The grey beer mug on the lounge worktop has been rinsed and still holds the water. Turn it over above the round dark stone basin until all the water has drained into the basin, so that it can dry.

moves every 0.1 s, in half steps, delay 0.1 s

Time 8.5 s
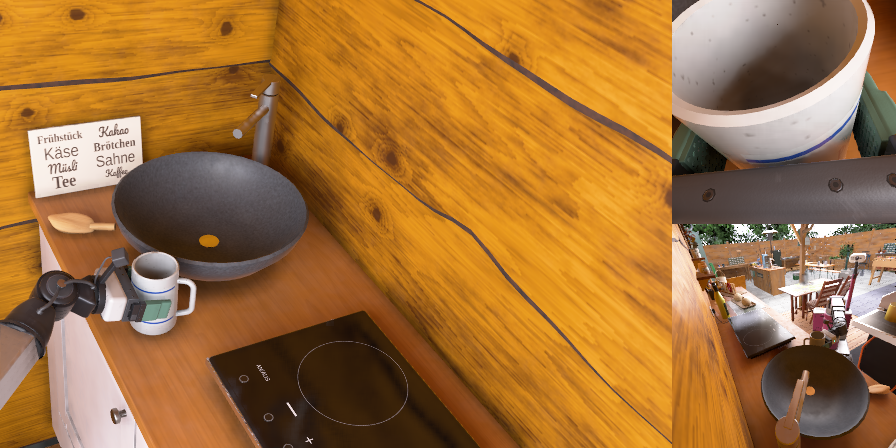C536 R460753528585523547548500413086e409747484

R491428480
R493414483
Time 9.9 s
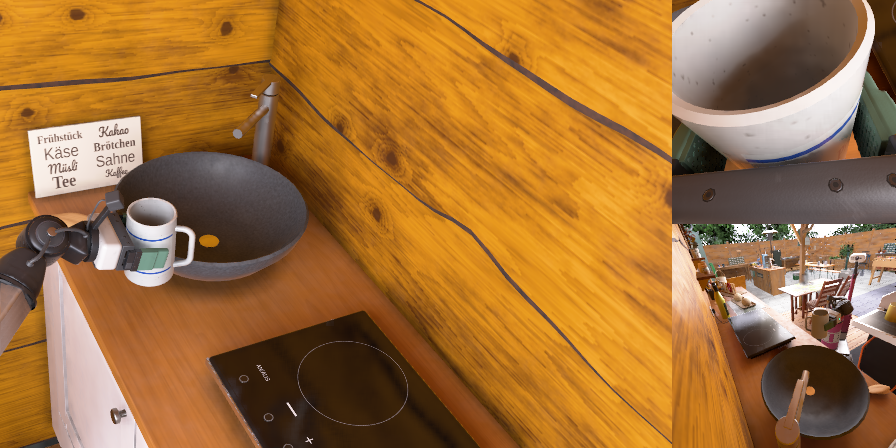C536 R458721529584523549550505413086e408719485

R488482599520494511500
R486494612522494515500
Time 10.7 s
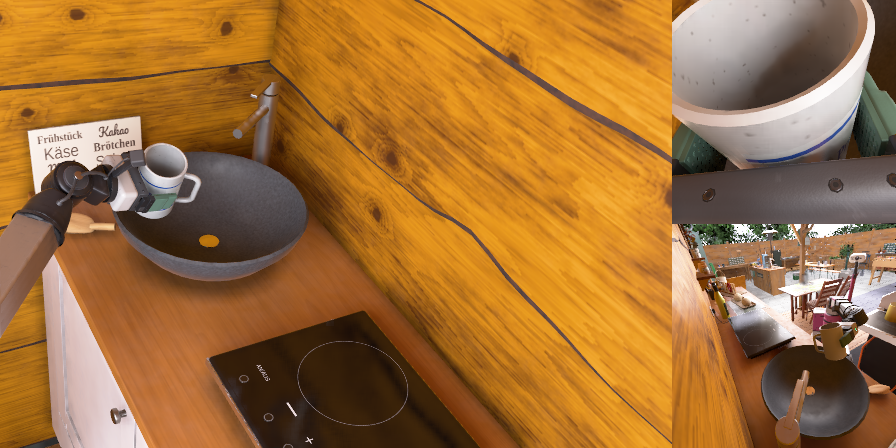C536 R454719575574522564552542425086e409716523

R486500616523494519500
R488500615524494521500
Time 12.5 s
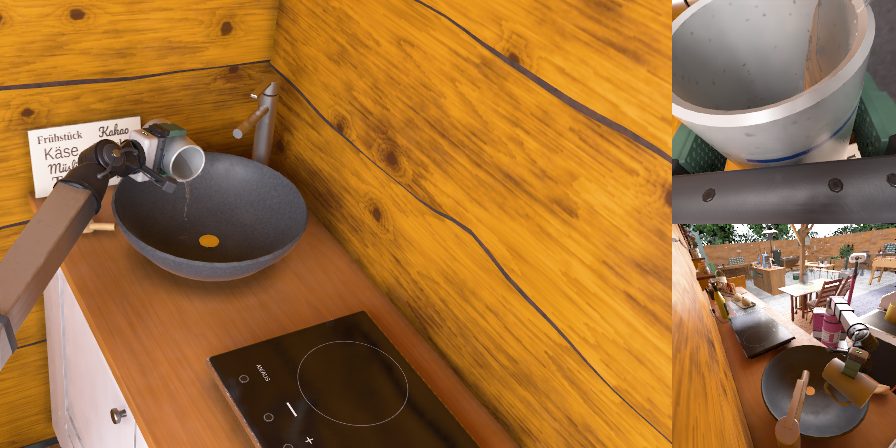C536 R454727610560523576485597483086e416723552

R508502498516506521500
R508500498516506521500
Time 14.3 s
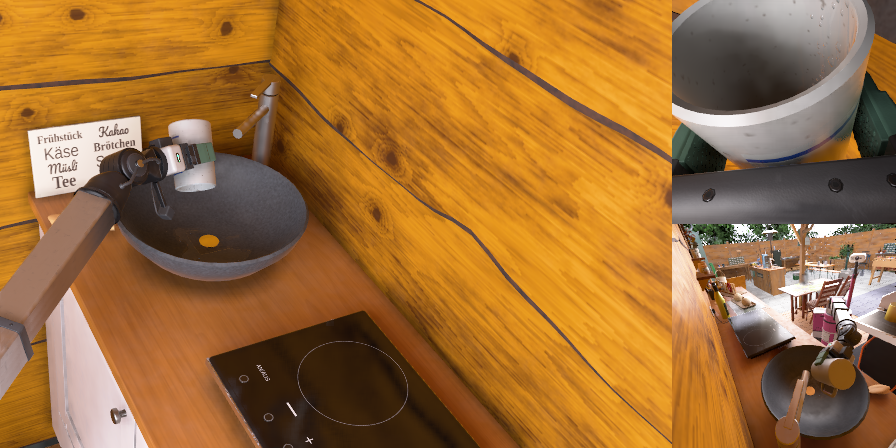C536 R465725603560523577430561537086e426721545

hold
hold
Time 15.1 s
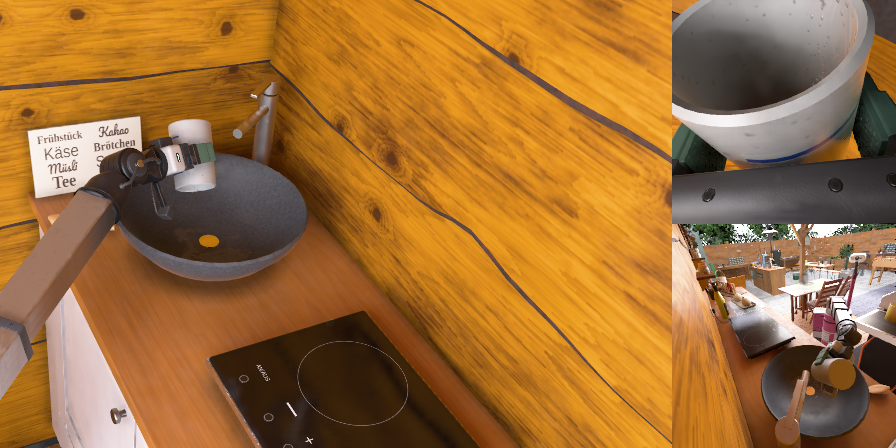C536 R465725604560523577430561537086e426721546

R485502511487496482500
R480502514481492474500
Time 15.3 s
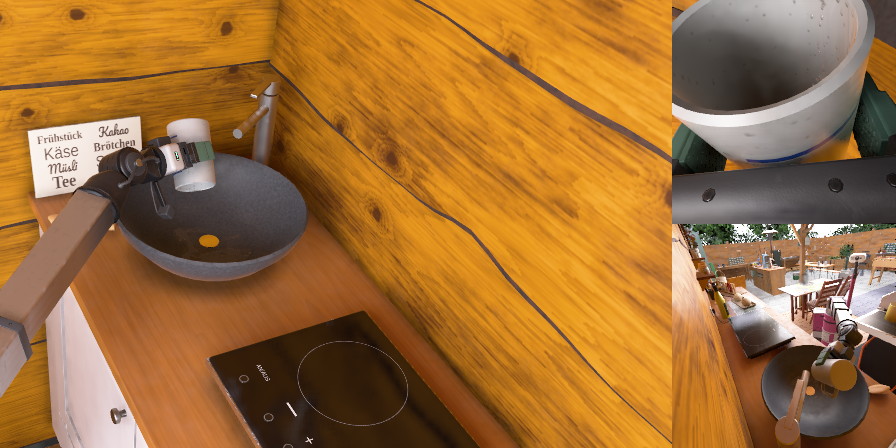C536 R464725604560522577433567533086e425721546

R478504517474490467500
R474506519471490461500
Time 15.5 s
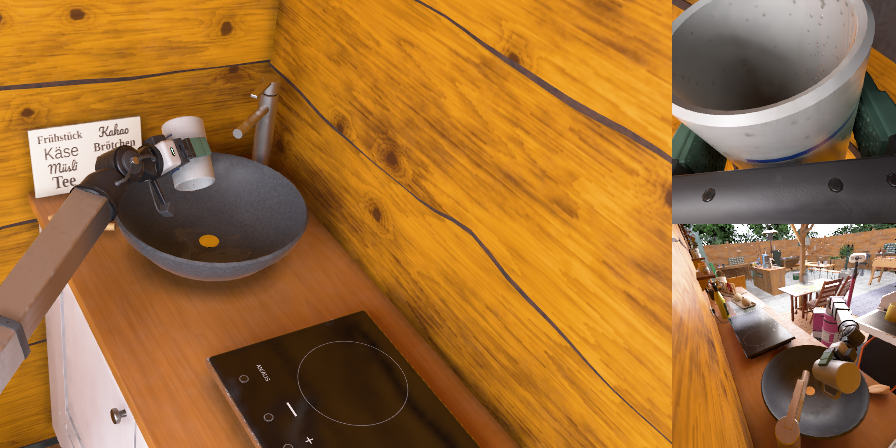C536 R462725606560522577441577524086e423721548

R472510520470490460500
R473512518468488461500
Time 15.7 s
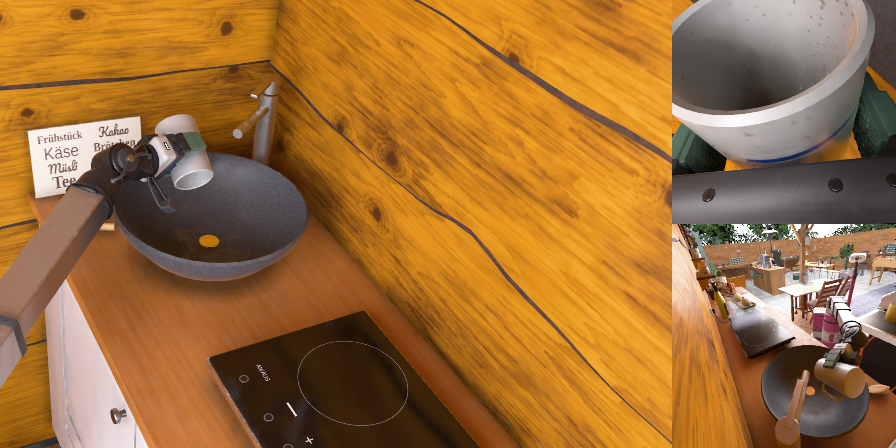C536 R459726608561522576452587513086e420722550

R477512516468488461500
R476510514471488461500
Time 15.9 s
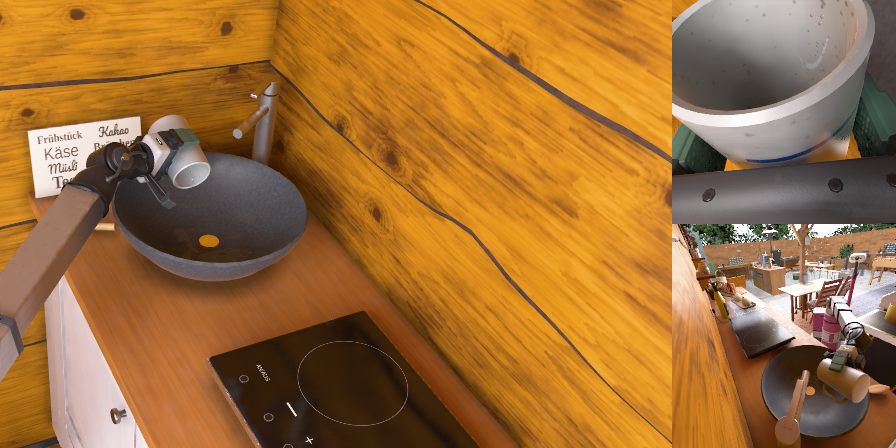C536 R457727609560523577465594500086e419723551

R477504513471488461500
R478498510470488460500
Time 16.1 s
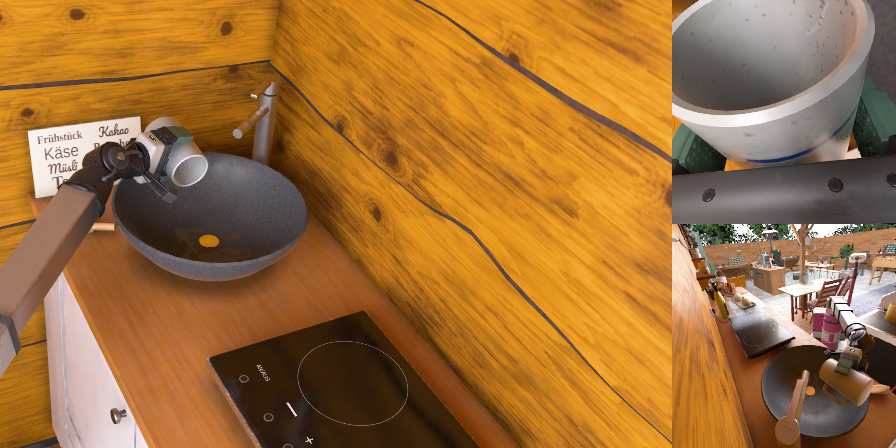C536 R455727610560522577479597488086e417723552

R480492509468490461500
R482488505468490461500
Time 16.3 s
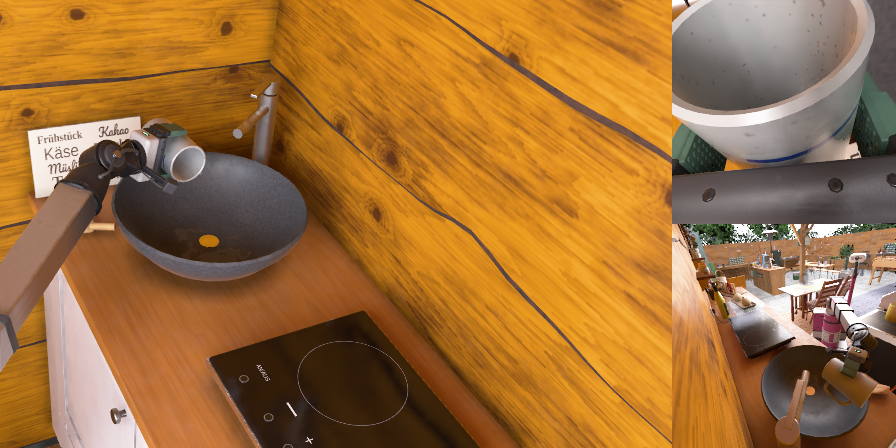C536 R453726611560522577494597476086e415722552

R485482497470490460500
R489480485470490460500
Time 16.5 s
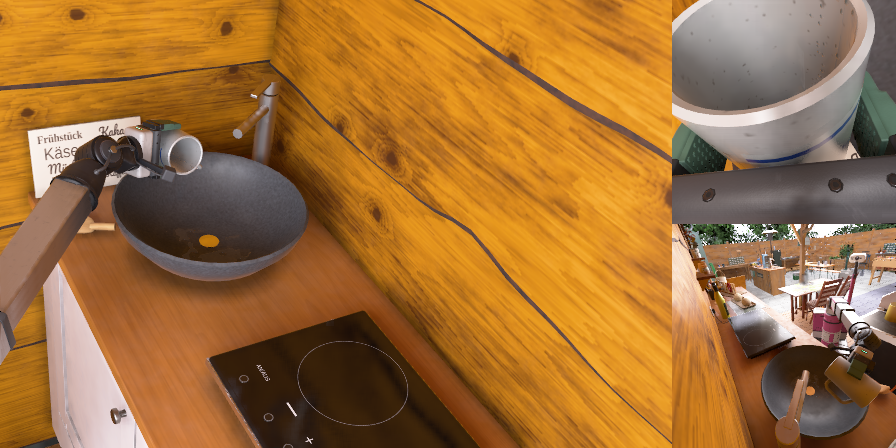C536 R451724611561522576509593466086e413720552

R493480460468494461500
R499484434469498462500
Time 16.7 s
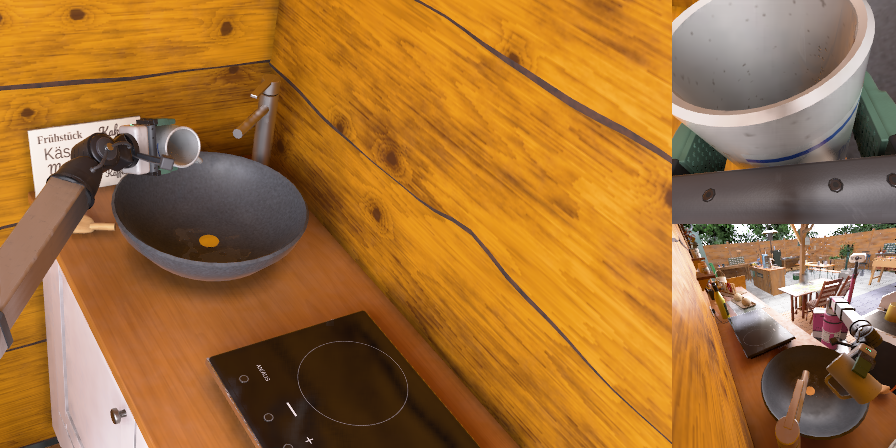C536 R451722607562523575523587455086e412718549

R503488408471502466500
R508494397474504471500
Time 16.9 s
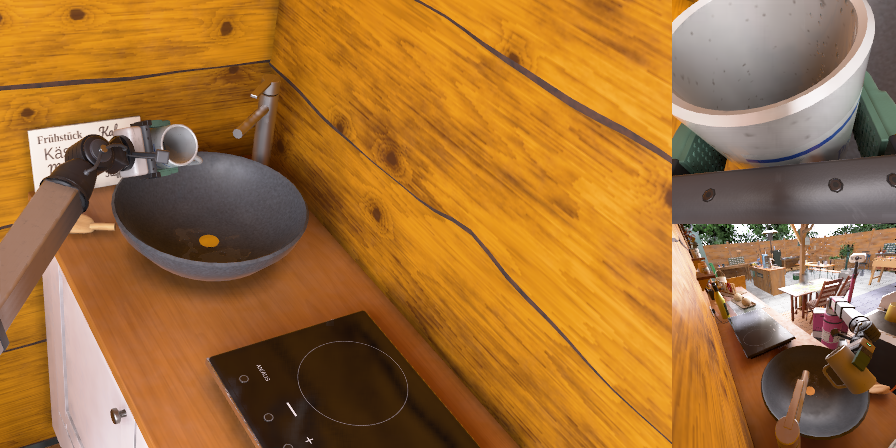C536 R451720598565522573533578446086e411717541

R509498391476506474500
R511498390477508476500
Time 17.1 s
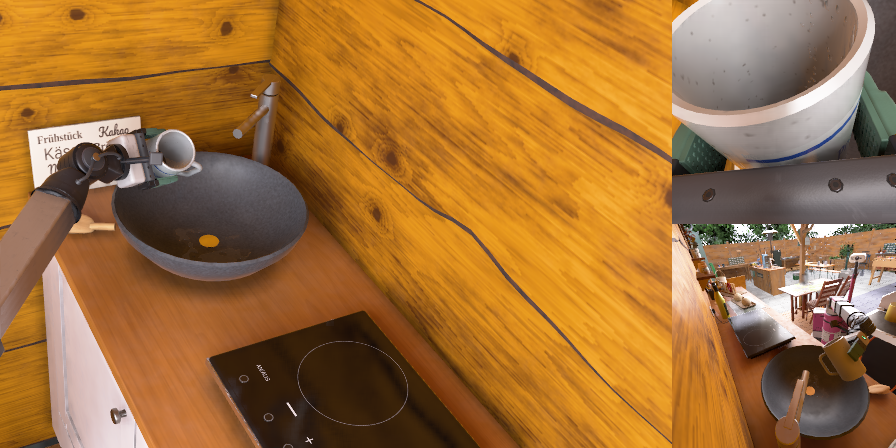C536 R452720586568523569539569439086e410717531

R511496390477508476500
R512496392476508479500
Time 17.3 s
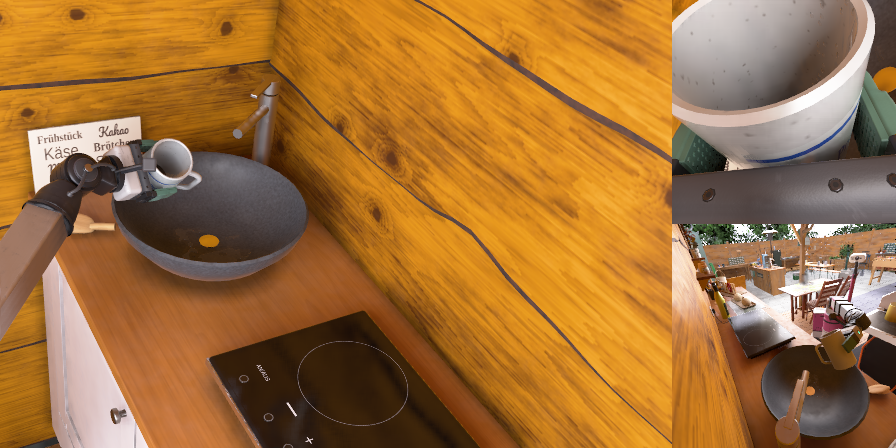C536 R454719574572522566543560432086e410717522

R510498393476508479500
R510498393477508481500
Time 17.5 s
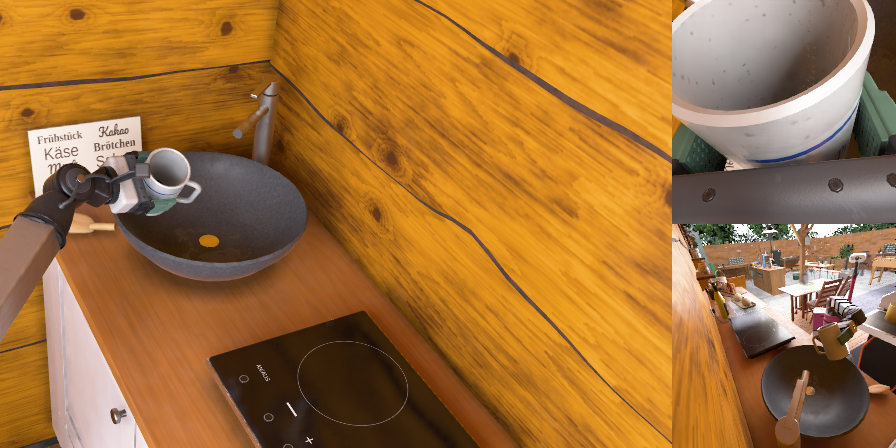C536 R455719562575522562545551426086e409716512

R511496390476508482500
R514494391476506482500
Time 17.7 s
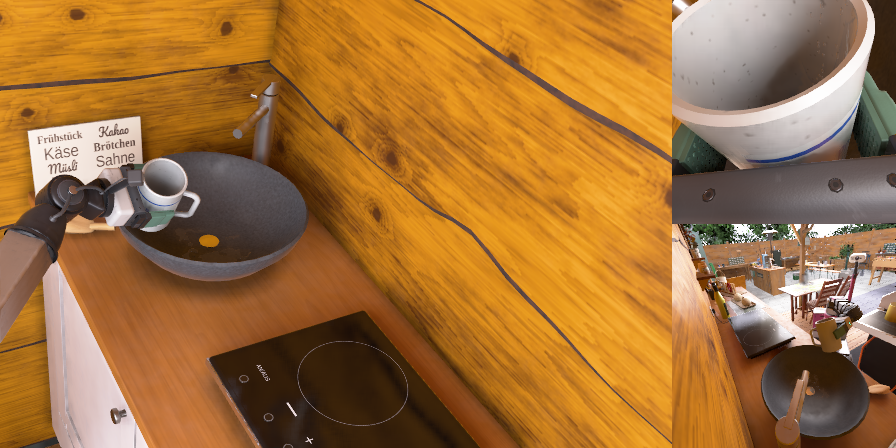C536 R456718551579523558546541421086e409716502

R514496391476506482500
R513504394474508483500
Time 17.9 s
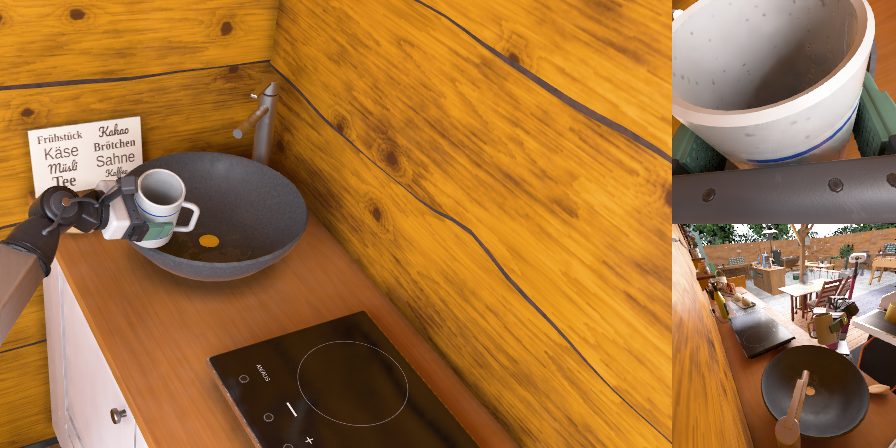C536 R458718539581522554547530417086e409716493

R509530407474506483500
R507560427475504484500
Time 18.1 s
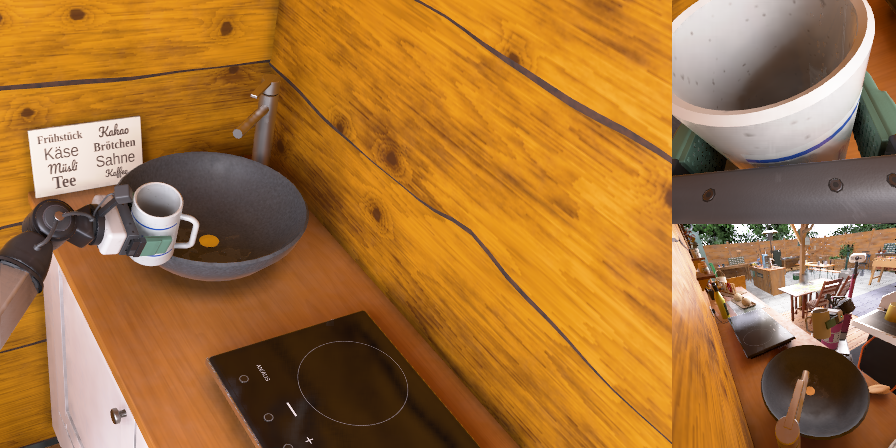C536 R459720528584523550546519414086e409718484

R504588463479502487500
R501604497482498489500
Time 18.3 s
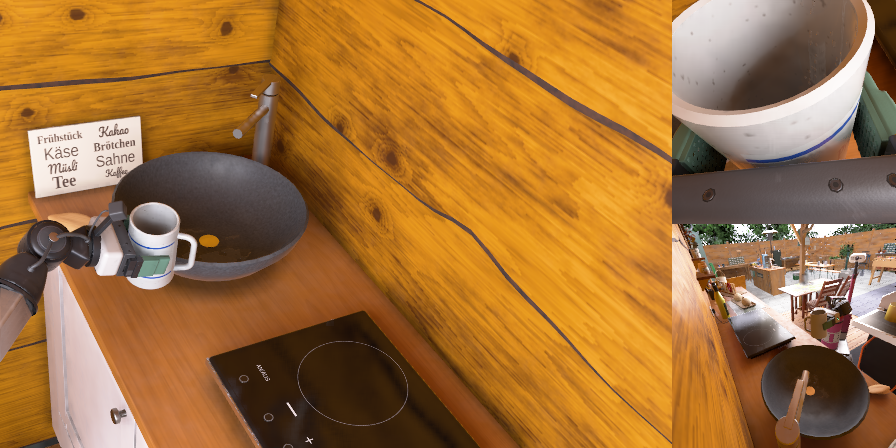C536 R460728523585522548547510412086e409726480

R499610519486498492500
R498608524490498494500
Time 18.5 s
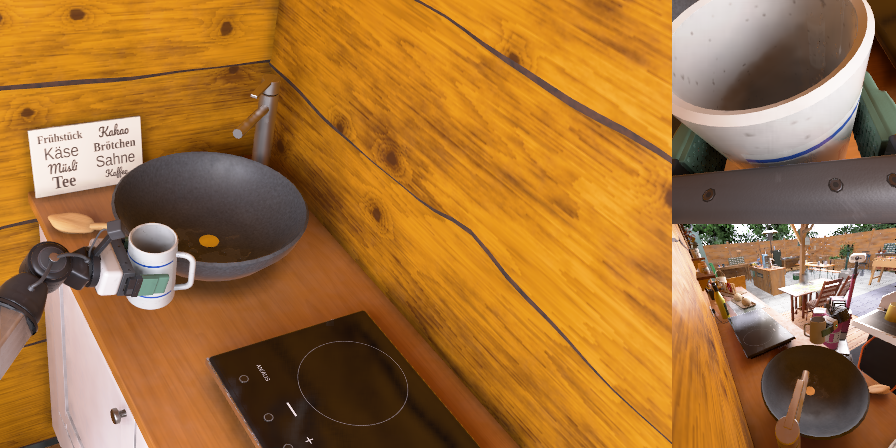C536 R460740525585522547548504412086e409736481

R500592528494498497500
R502572529
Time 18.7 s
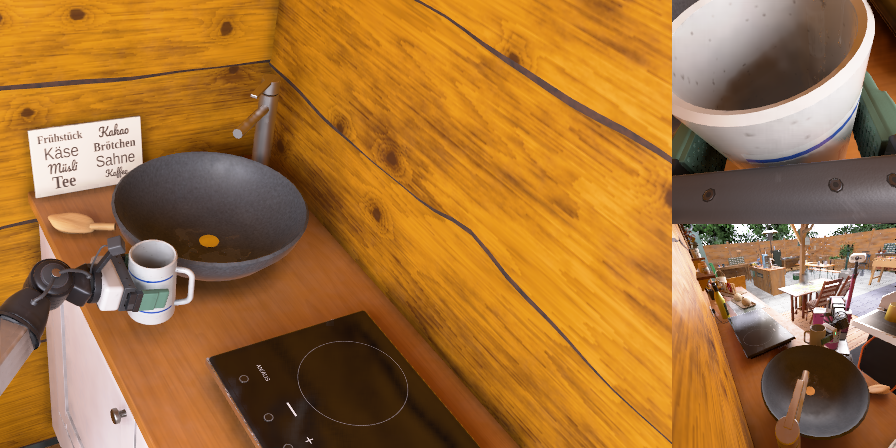C536 R460750527585522547548501412086e409744483

R503548521
R501526513
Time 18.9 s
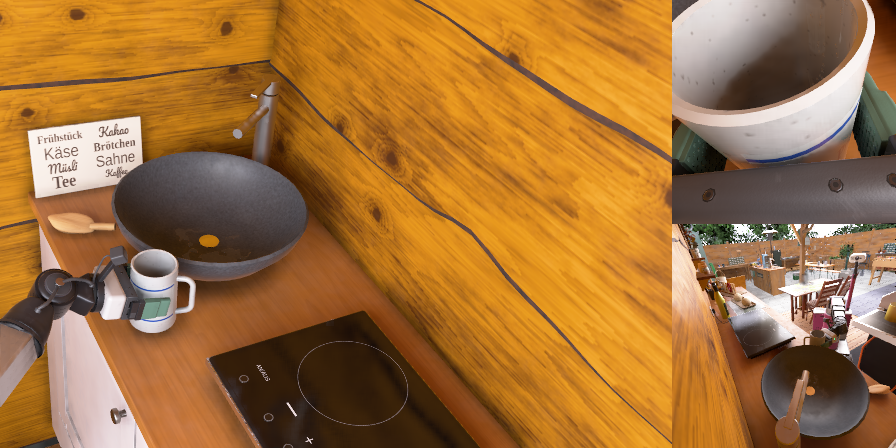C536 R461755529585522547548501412086e409749485

R500510507
hold
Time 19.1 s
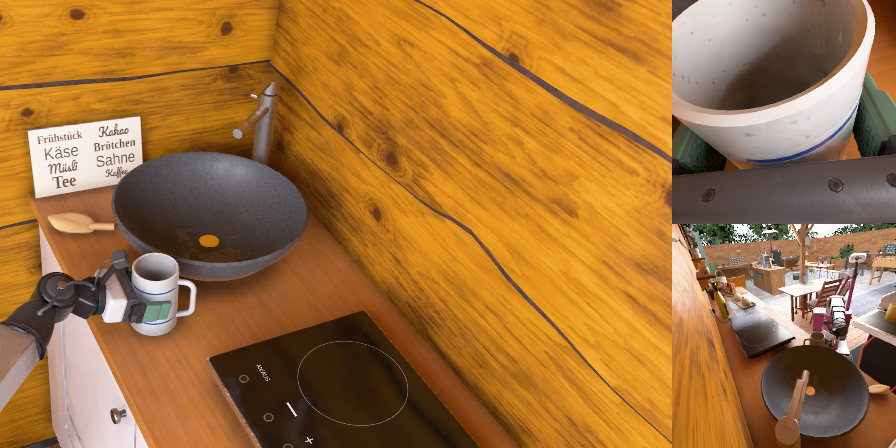C536 R461756530585522547548500412086e410750486

R499502503
R498502501500500500500
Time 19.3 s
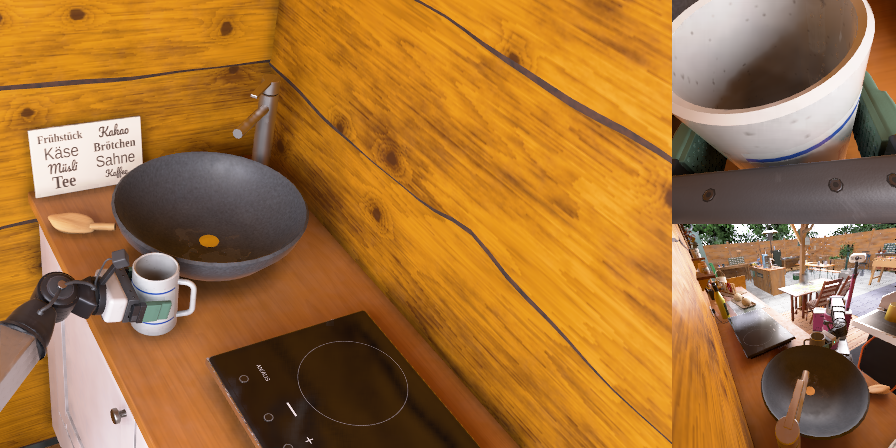C536 R461756530585522547548500412086e410750486

hold
R499504503497500499510
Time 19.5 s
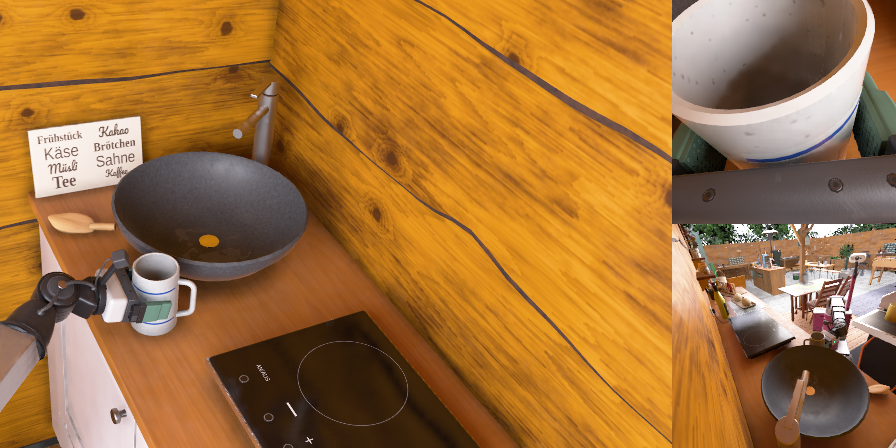C536 R461756530585522547548500412086e410750486

hold
R499504503500500500500
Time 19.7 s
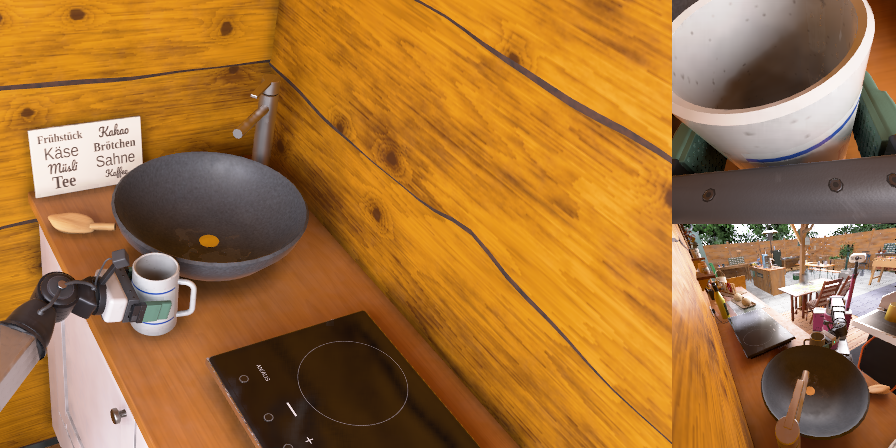C536 R461756530585523547548499413094e410750486

hold
hold
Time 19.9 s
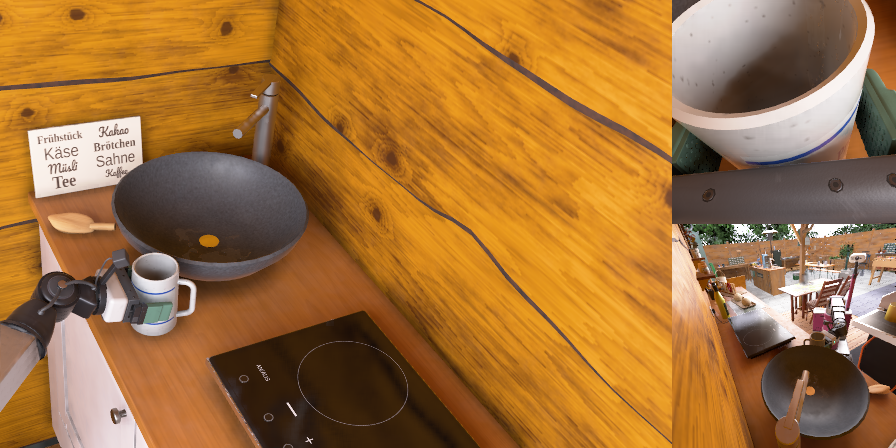C536 R461756530585522547548500413094e410750486

hold
R497502502
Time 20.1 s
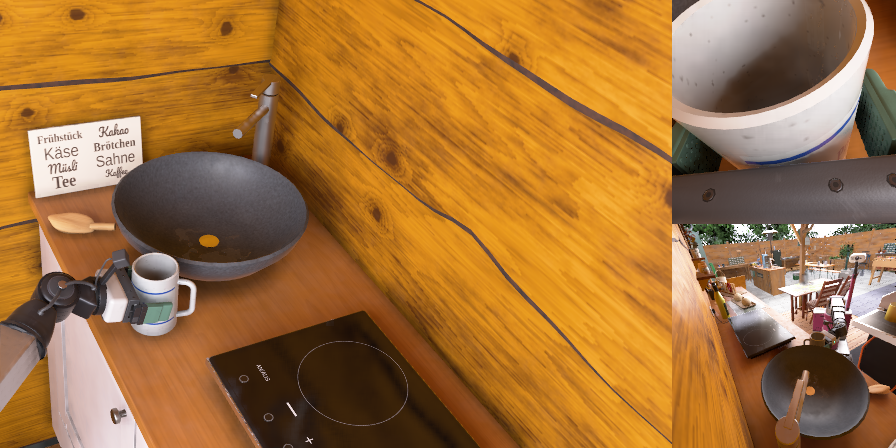C536 R461756530585522547548500413094e410750486

R489500497
R479498491
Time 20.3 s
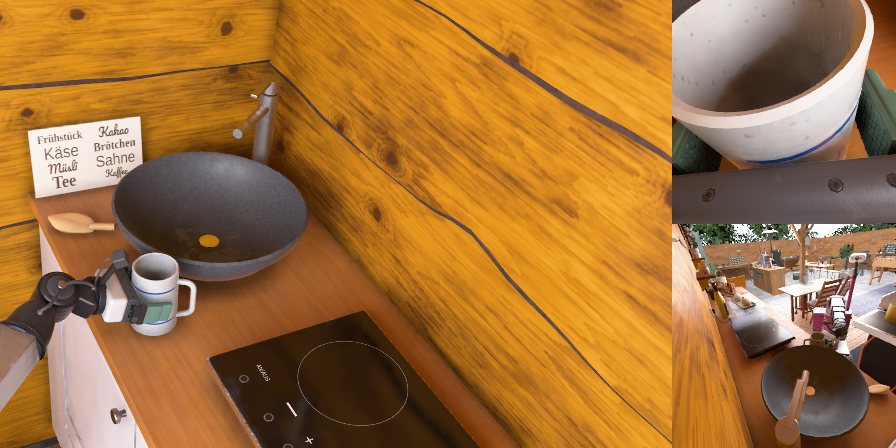C536 R460756530585522547548500413094e409749486

R462494482
R446488473
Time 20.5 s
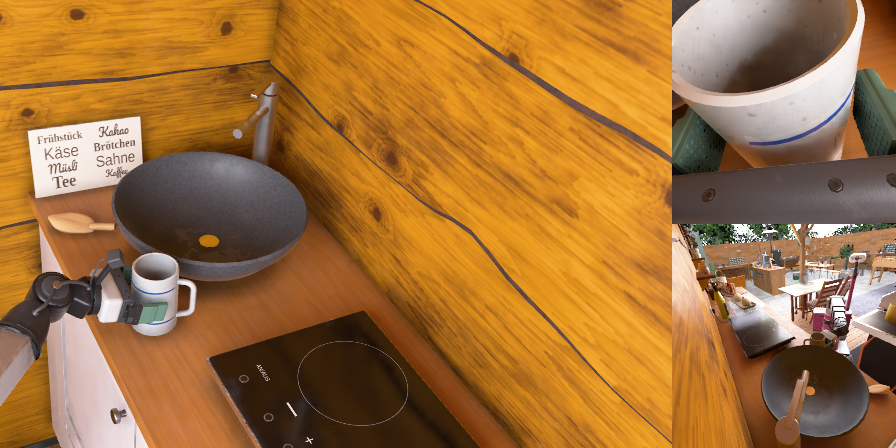C536 R457755528585522547548500413094e406749484

R432476465
R425466462
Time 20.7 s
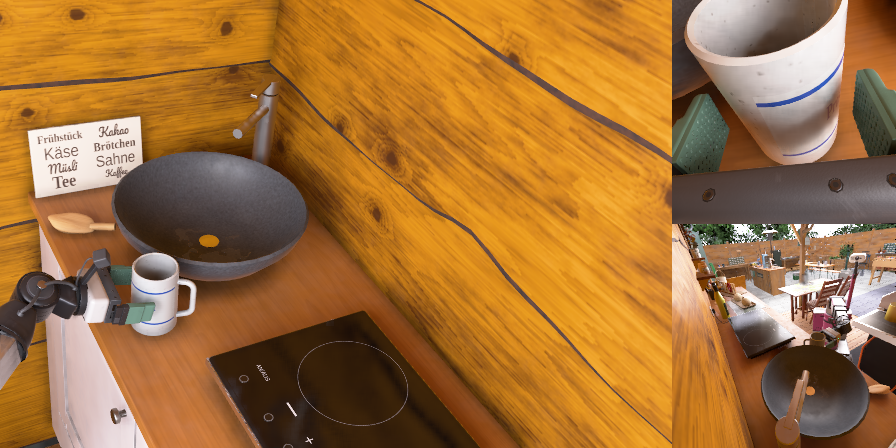C536 R450752524585522547548500413094e400747480

R429460465
R441458469
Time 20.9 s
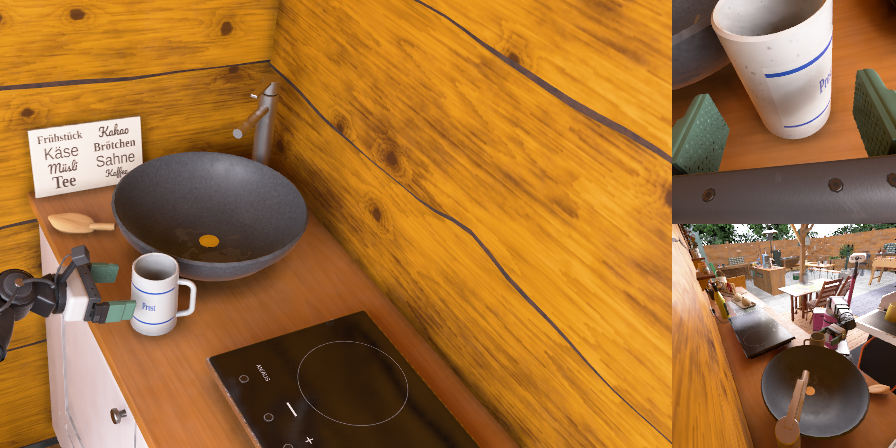C536 R443748520585522547548500413094e393743475

R459468480
R473480490
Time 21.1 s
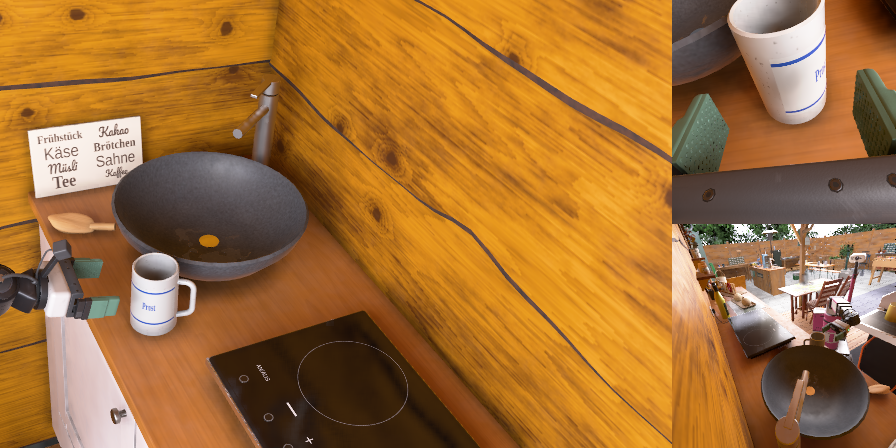C536 R438743517585522547548500413094e389739473

R487494498
hold
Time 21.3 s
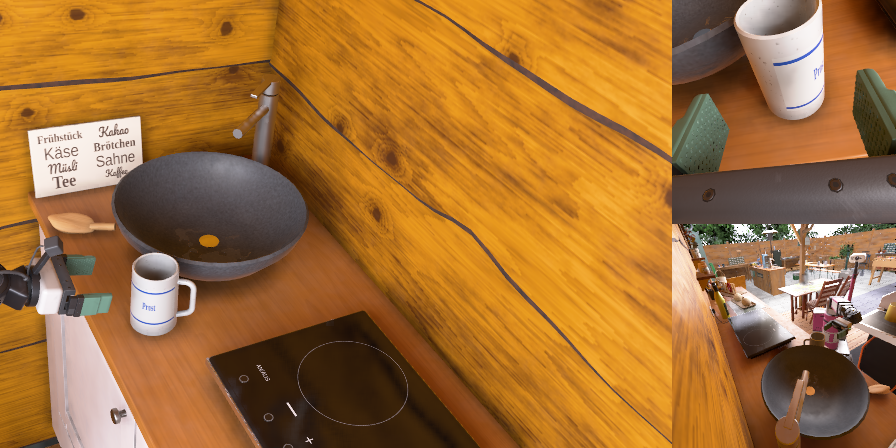C536 R436742516585522547549500413094e388738472

hold
hold
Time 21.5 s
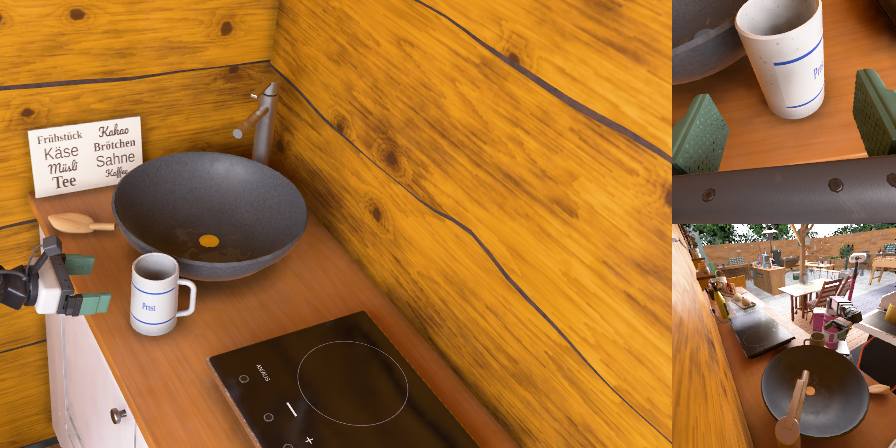C536 R436742516585522547548500413094e388738472

hold
hold
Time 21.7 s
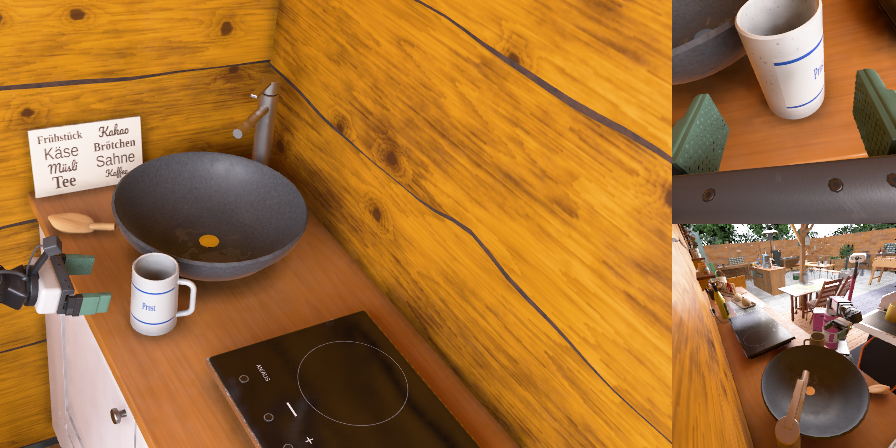C536 R437742516585522547548500413094e388738472

hold
hold
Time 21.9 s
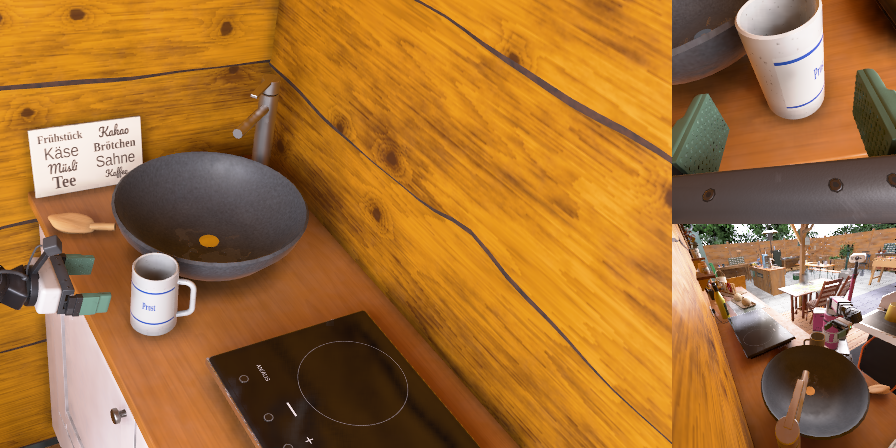C536 R437742516585522547548500413094e388738472

hold
hold
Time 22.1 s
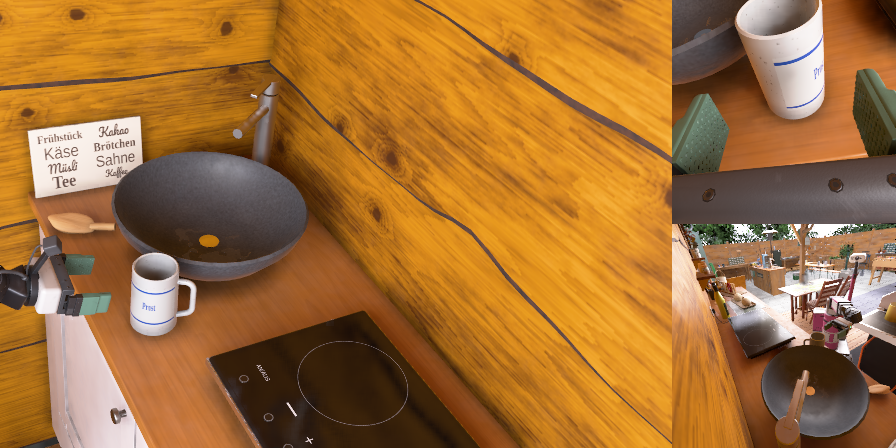C536 R437742516585522547548500413094e388738472

hold
hold
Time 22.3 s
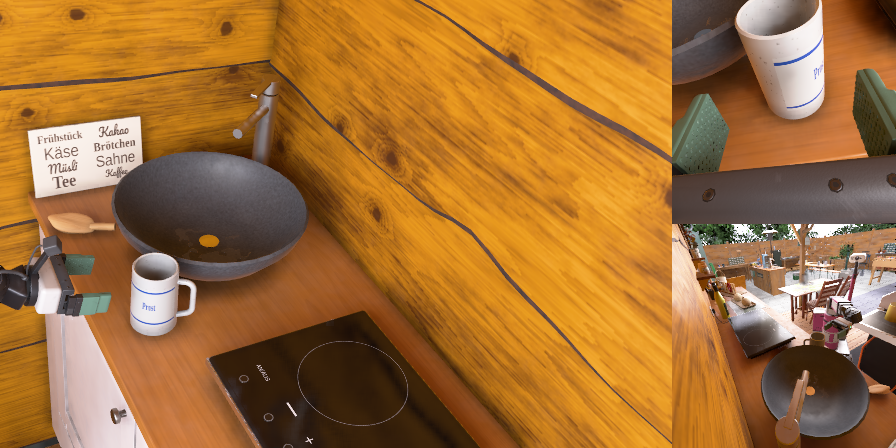C536 R437742516585522547548500413094e388738472

hold
hold
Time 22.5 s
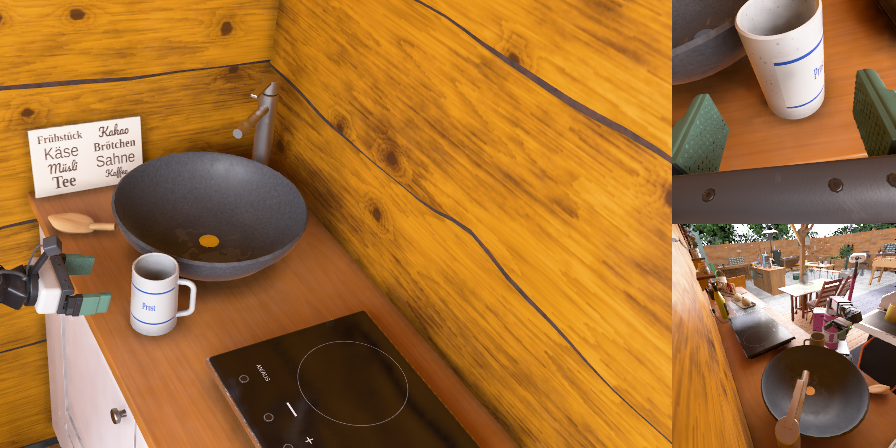C536 R437742516585522547548500413094e388738472

hold
hold
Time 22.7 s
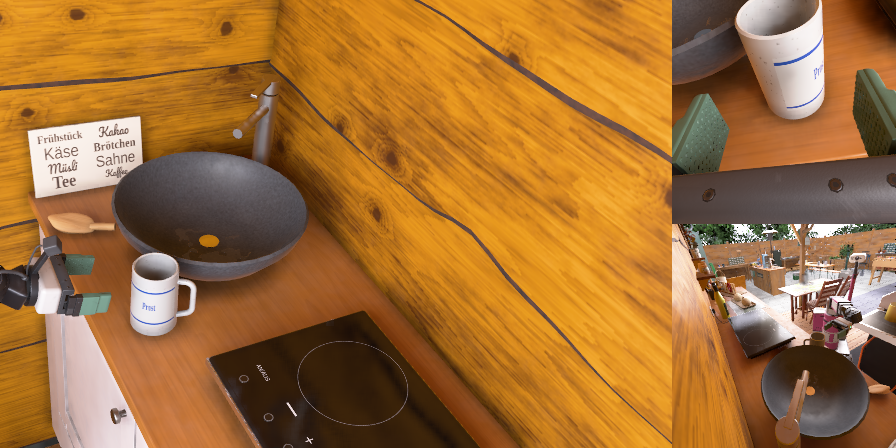C536 R437742516585522547548500413094e388738472

done
